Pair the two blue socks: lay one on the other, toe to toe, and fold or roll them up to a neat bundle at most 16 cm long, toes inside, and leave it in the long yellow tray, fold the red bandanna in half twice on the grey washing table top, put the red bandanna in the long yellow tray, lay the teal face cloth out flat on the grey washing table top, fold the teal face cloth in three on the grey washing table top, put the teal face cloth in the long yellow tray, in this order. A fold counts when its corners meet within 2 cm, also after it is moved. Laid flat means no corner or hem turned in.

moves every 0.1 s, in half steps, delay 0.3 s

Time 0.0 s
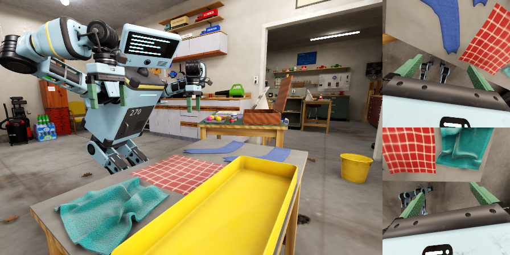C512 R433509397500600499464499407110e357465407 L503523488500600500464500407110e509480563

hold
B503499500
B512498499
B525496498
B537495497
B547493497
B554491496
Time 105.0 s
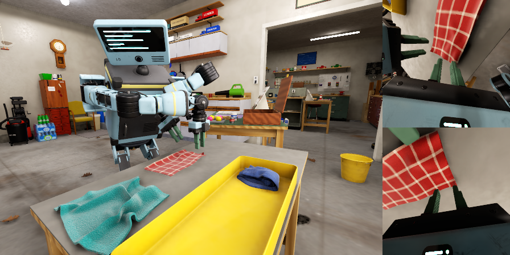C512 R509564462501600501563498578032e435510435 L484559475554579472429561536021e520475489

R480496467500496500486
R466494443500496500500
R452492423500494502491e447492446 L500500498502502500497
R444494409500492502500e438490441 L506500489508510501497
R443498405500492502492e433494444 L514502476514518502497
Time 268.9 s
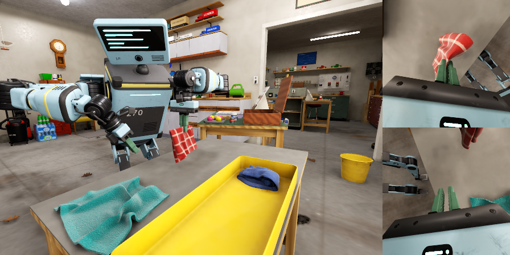C512 R443555423542584535569496428019e344498407 L491541439496600502408495539004e537488501

hold
hold
L515498492497504494500
L532498484492506485500e500484502
L555500471487512476500e499476504
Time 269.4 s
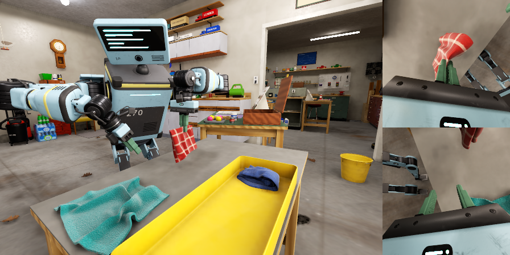C512 R443555423542584535569496428050e344498407 L491541439496600502408495539004e537488501

L574500462481516465500
L583500455477516462500
L585506455479516463500
L576510460480514467500
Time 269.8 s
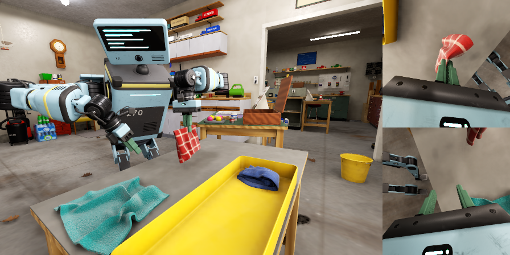C512 R443555423542584535569496428050e344498407 L498540436506600497411507544004e537485501

L561520468482512473500
L530534486486508482500
L501544504493504489500e502516498
Re502502498 L473550520e499514496
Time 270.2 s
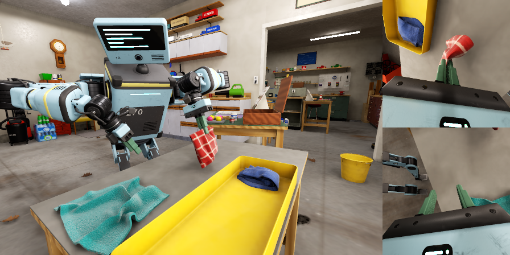C512 R443556423542584535569496428050e344498407 L514541428529594482421534551004e538484503

L457550532
L448546537498500500500
L446558541498500498500
L446554539499500496500
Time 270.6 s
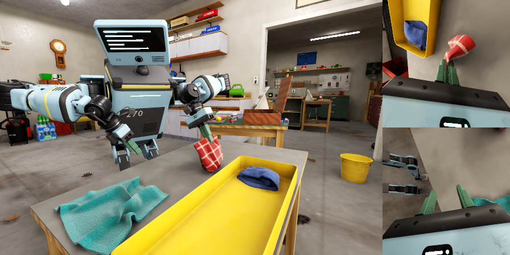C512 R443556423542584535569496428050e344498407 L517551427539588473428547552004e539487503

L446552539497500495500
L446546539497500495500e481522479
L448540539
L448532537498500498500
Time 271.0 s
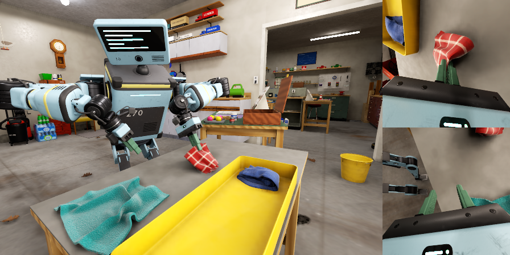C512 R443555423542584535569496428050e344498407 L506562435540587472429549551004e538493501

L453526536498500498500
L459520531
L466516524
L478512515
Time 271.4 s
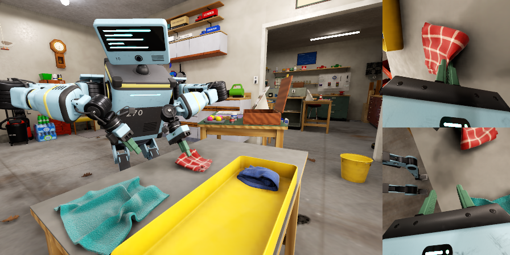C512 R443555423542584535569496428050e344498407 L494570443542585470430552550004e534498496

L486506510
L495504505
L498502502
hold
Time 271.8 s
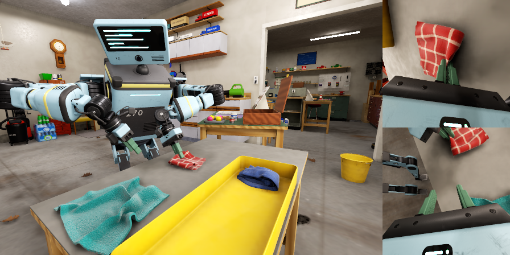C512 R443555423542584535569496428050e344498407 L487574448543585470431553549004e530502494

hold
hold
R501498496500500502500 L505492497502500502500
R499496492498498502494 L507480493503500505500e509480505
R498492486495498503500 L514466488507500509500e516470512
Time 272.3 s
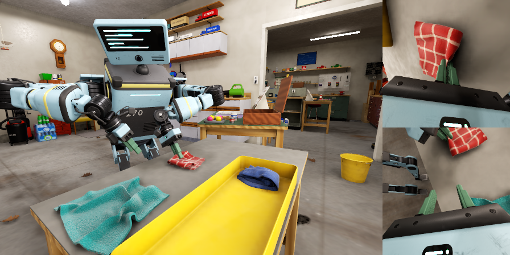C512 R443555423542584535569496428050e344498407 L486574449543585470431553550004e530503493

R497490481493498505490 L516452484510498514500
R497488477493496505500 L519442480512496518500
R494490473493494507492 L519440476513496520500
R493488465491496507500 L520434473513490522500
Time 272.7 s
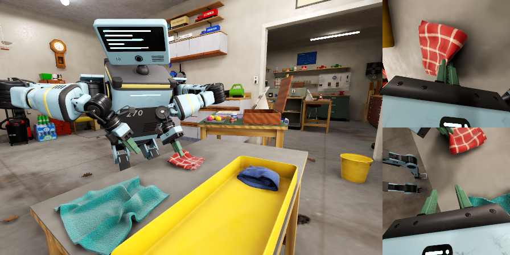C512 R442555421540585534570496429044e344497407 L487570448540587472429549551004e532499495

R493488461491496507492 L518432470513484522500
R494488457491494509500 L515432468513480524500e500472502
R494488455491494509492 L511436465513474526500
R496488455489494509500 L499450464508462527500
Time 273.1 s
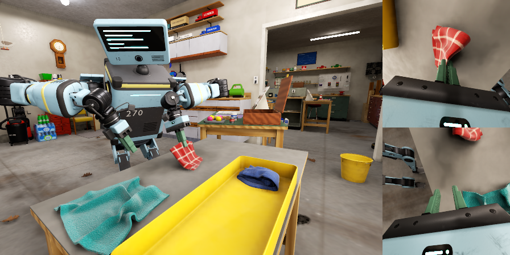C512 R441552415535589530572495431030e346495406 L492557443527595482420532551004e536493499

R496490455486492510495 L485466464506448529500
R496492455486492510500 L471478464504438531500
R494494455488494510492 L465486463502432533500e486510486
R496496457488494510500 L461490462500428532500
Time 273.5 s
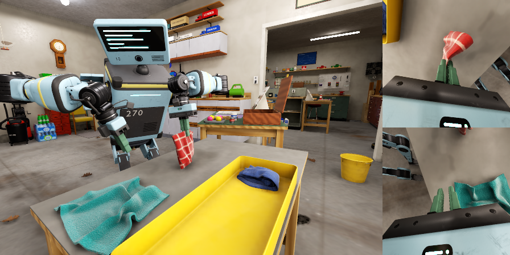C512 R440549405528593525575494435014e349493405 L494544435510599494407512535004e536489499

R497496461489494509500 L461488462496428532500
R498498473491494507500 L457496462492428531500
R498496486 L455498459486428530500
L455502461482432528500e511518510
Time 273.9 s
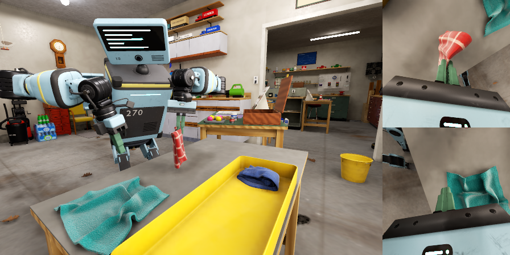C512 R439548396520596517579495439000e354490404 L487540427488599496402488485004e532491495

R500500498e500494500 L460506468482438526500e511514510
L476518485485452520500
L496530501488468514500
L513538520490484511500
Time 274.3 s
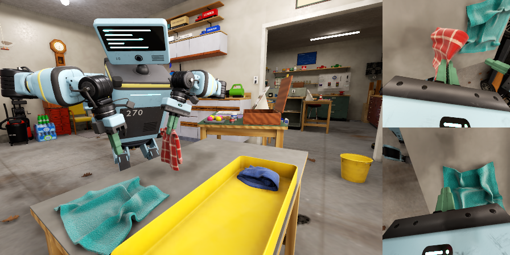C512 R439547392516598514581495442000e356489404 L477539418474594476427465441004e533496496

L525540536493494507500
L534540547495500503500
L539538554495500503500
L543536556495500505500e543522571
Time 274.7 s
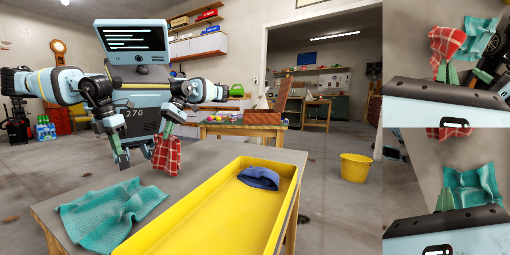C512 R439547392516598514581495442000e356489404 L475545418472587460449451429004e538502501

L542536558493500505500e542516577
L542538558493500505500
L542540558493500505500
L541536554493500505500
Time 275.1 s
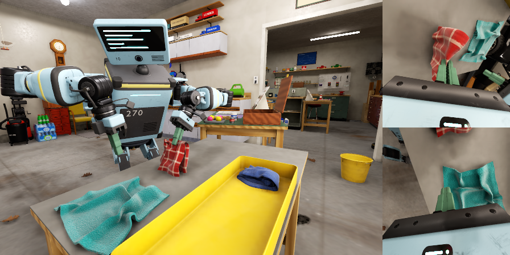C512 R439547392516598514581495442000e356489404 L483553429469584456451446431004e547508515

L539532552493500505500
L536528547493500505500
L532524543495500505500
L524518534497500504500
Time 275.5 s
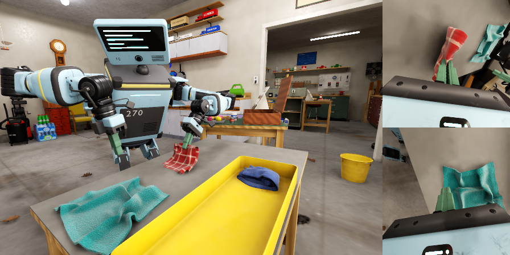C512 R439547392516598514581495442000e356489404 L492562442466581452454441434003e554512532

L515512520498500502500
L507506509
L504502503
hold
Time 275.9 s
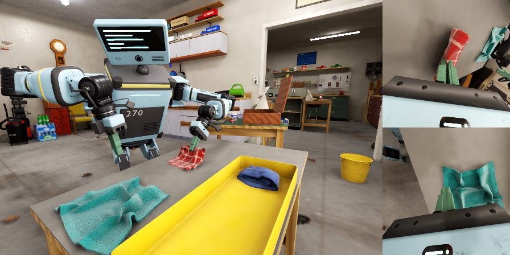C512 R439547392516598514581495442000e356489404 L499567452463577448456437437003e556515547

hold
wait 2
R513502508
R530506518500500502500
R552510532499500504500
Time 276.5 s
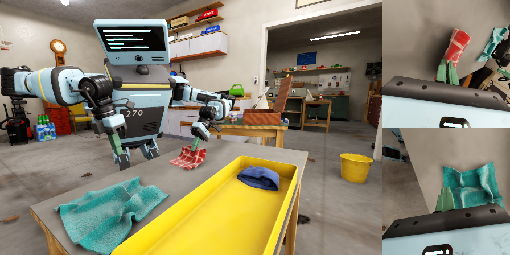C512 R439547392516598514581495442000e356489404 L500568453463577448456436437003e556515549

R571514542499500504500
R582518550499500504500e583500496
R586518552499500506500e591498501 L500500502
R588516551e596502505
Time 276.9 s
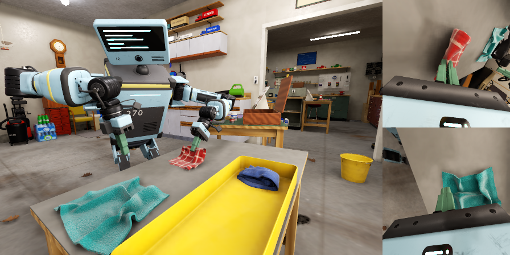C512 R445549395515598514581496442000e362489403 L500568453463577448456436437003e556515548

R588518549499500504500e593506511 L500500500e502494500
R583522544e587506516
R580524537
R576526533500500500500
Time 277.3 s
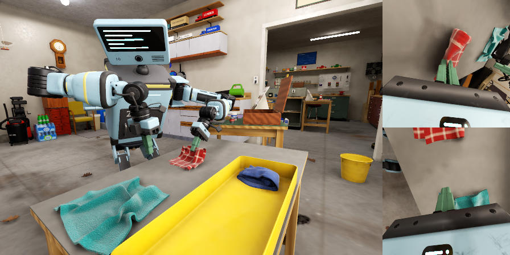C512 R464552407512598514581499442000e381489403 L500568453463577448456436437003e556515549

R575526529
R575526529
R575526529e576516537
R571526528
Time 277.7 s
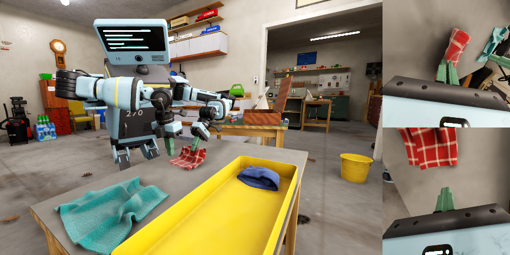C512 R481557415510599514581500442000e400492408 L500568453463577448456436437003e556514548

R563526525
R552528521
R536528515
R521520509
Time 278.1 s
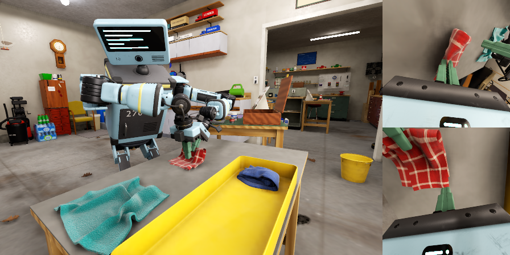C512 R497563422510599514581500442000e416497416 L500568453463577448456436437003e556514548

R511514506
hold
hold
R500500500
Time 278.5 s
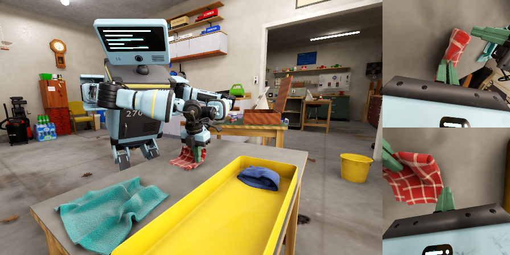C512 R506569425510599514581500442000e424501422 L500568453463577448456436437003e556514548

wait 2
R500504502
R502508502498500502500
R501514504
R499516506495500503500
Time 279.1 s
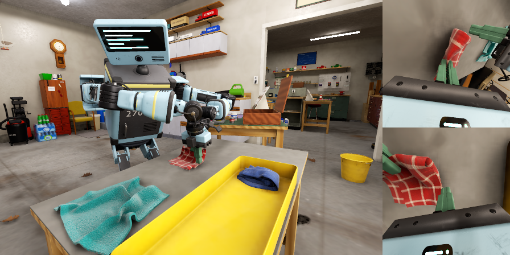C512 R506570426510599514581500442000e425502423 L500568453463577448456436437003e556514548

R497516506
R495510505
R493508505
R494506503
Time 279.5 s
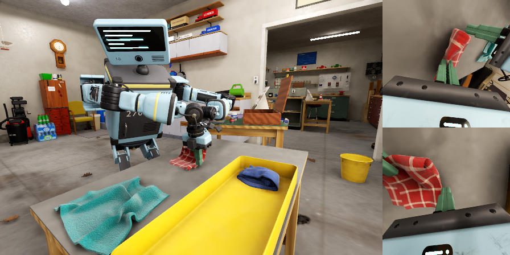C512 R506572427509599512581500442000e426503424 L500568453463577448456436437003e556514548

R496506501
R498504502
hold
hold
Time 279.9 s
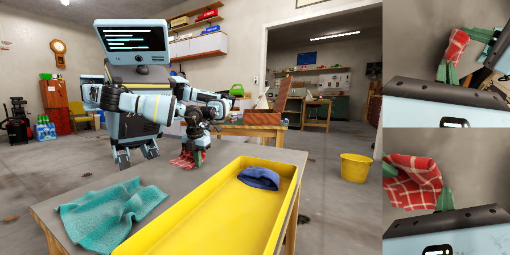C512 R505574428508599511581500442000e425504423 L500568453463577448456436437003e556514548

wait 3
R502502500
hold
R500504500
hold
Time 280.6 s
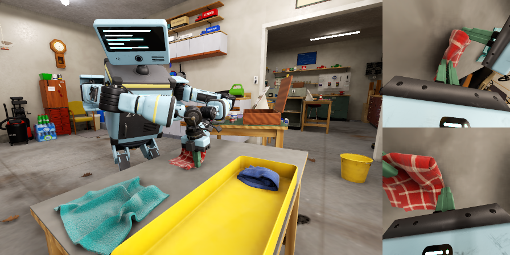C512 R505575428508599511581500442000e425504423 L500568453463577448456436437003e556514548

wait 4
L502502502
L503502505
L505504507
L507504509
L507504509
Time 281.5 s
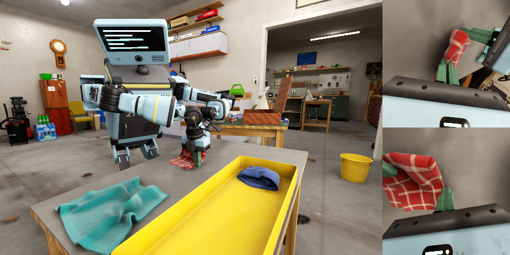C512 R505575428508599511581500442000e425504423 L500568453463577448456436437003e556514549

L507504509
R500506500 L507504507
L507504507
L507504507
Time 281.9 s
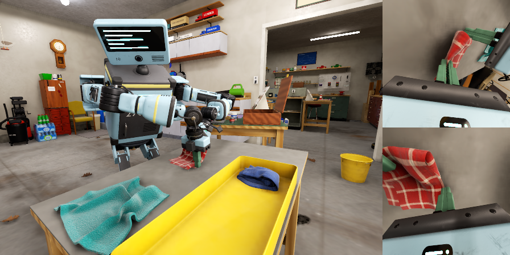C512 R505575428508599511581500442000e425504423 L501569455463577448456436437003e557514551

L507504509
L507504509
L507504509
L507504509
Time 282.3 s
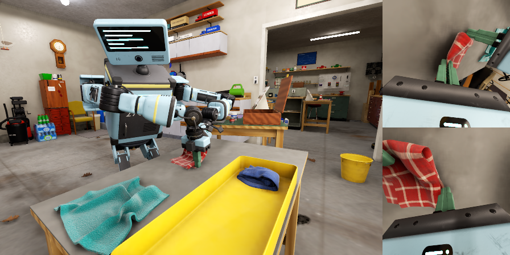C512 R505575428508599511581500442000e425504423 L502569457463577448456436437004e557514553

L507504509
R500500500 L498500498
hold
hold
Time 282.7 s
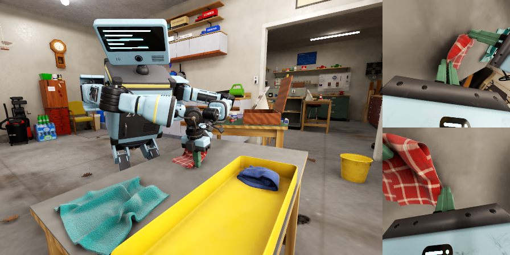C512 R505575428508599511581500442000e425504423 L504570459463577448456436437004e557514555

hold
hold
hold
R500496498 L502502500
R500488498 L502504502498500500500
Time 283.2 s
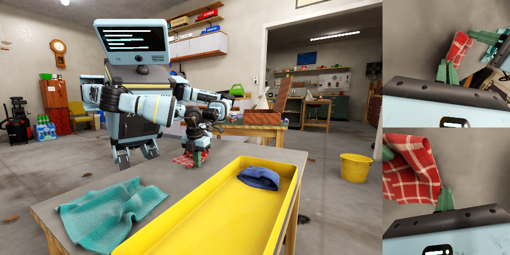C512 R505575428508599511581500442000e425504423 L503570458463577448456436437003e557514555

R498480498 L503506505
R494474497502500498500 L503508506
R487470494505500497500 L503510505500502500500
R479472493507500495500 L503512505502502498500
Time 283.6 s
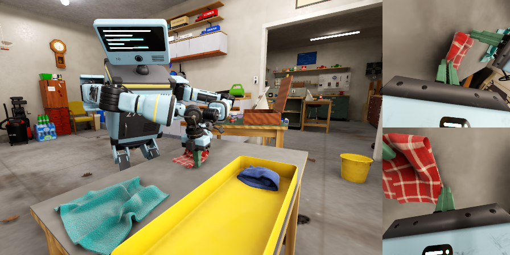C512 R505573428508599511581500442000e425504423 L504571459463577448456436437003e557514555

R475474490509500495500 L503512505
R475476490509498495500 L503510505502500498500
R481482493507498495500 L503506505502500498500
R488488496505500497500 L502504502
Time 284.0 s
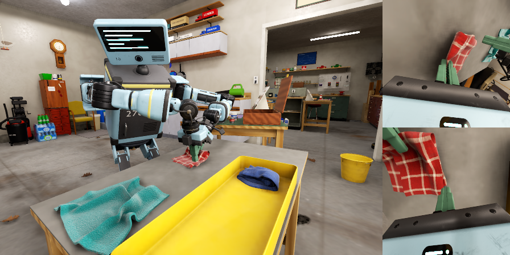C512 R502567426511598515581499442000e421501419 L505573460463577448455437437003e557515556

R494494499 L502502502
R498498500502500500500
hold
hold
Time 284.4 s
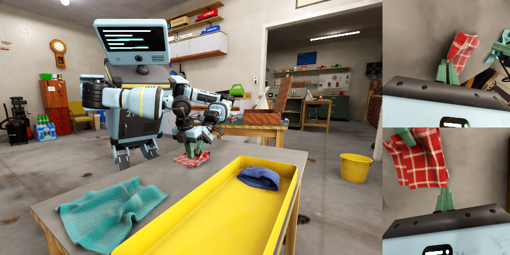C512 R498563425514597519581500442000e414500415 L505574461464578449454438437004e557515557

hold
L502494502502500500517
L503490505
hold
hold
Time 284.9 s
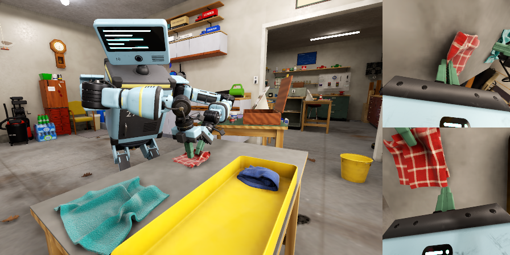C512 R498563425514597520581500442000e414500415 L505574461464578449454438437004e557515557

hold
L500498500
R494500501 L502498502
R486498502502500498500 L505498507
R473496502505500497500e470492482 L512498516500500500503
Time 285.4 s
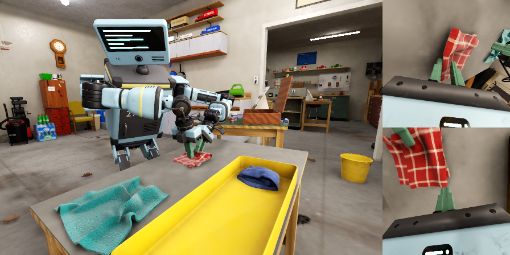C512 R498563425514597520581500442000e414500415 L506573461464579450454438436021e557514557

R459496504505500497500 L517498525
R448496509506500497500 L520492529500500498500
R443496516507500495500 L520482527505500495500
R444500526507500495500 L517472525511500491500
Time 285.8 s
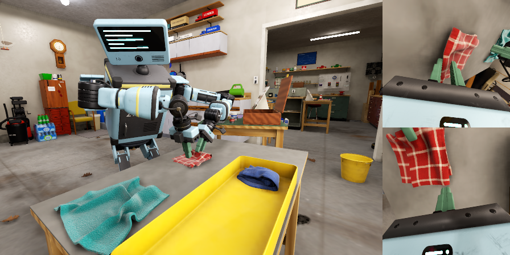C512 R495563425515597521582500442000e410499413 L507573463464579450454438436021e557514560

R447504535506500497500 L512460518516500488500
R455504534506500499500 L510460514516500488500
R468504526504500499500 L505468507513500492500e504476484
R484502516 L503482505509500495500
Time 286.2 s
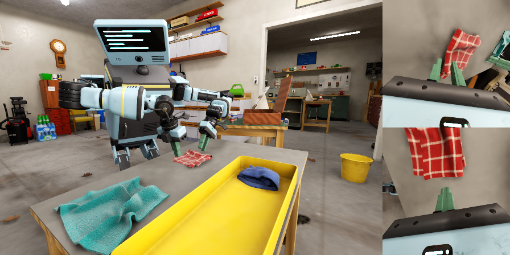C512 R485562428518595524581499442000e397499407 L511570468466581452453441435024e557510565

R493502507 L502492500
hold
hold
hold
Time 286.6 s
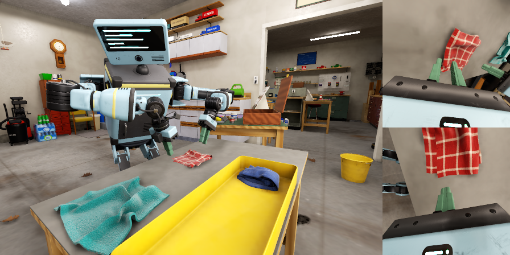C512 R476563434520594528581500442000e390500405 L512562471472588461449452429024e558506563

hold
R501500504 L490502499500500502497
R503502506502500498500 L477504495497500504489
R507504511505500497500 L461504490493500505500
R510508516505500497500 L447506489489500505494
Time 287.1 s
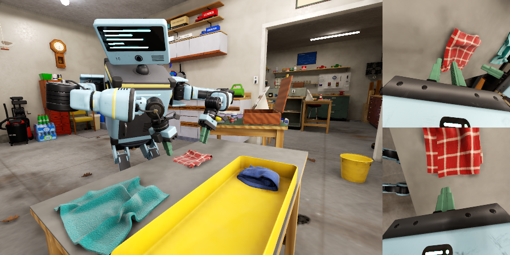C512 R476563435520594528581500442000e390500405 L512562471472588461449452429022e558506562

R511508520505500497500 L439508487489500507500
R512508518506500497500 L437510485489500509495
R510510516507500495500e504504501 L444514482491500509500
R510512516505500495500e504508501 L450516483493500507500e496522471
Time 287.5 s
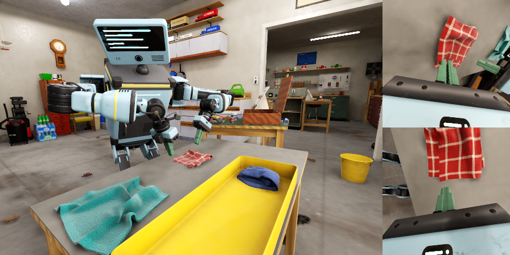C512 R477564437522593531581500442000e391502405 L503563469469585456450447431003e558508560

R510512516505500497500e504514503 L458520484493500505500e494520471
R510512516506500497500e504516503 L466522483494500503500
R508514513506500497500 L470526484495500503500
R508514513505500497500 L474524484495500503500
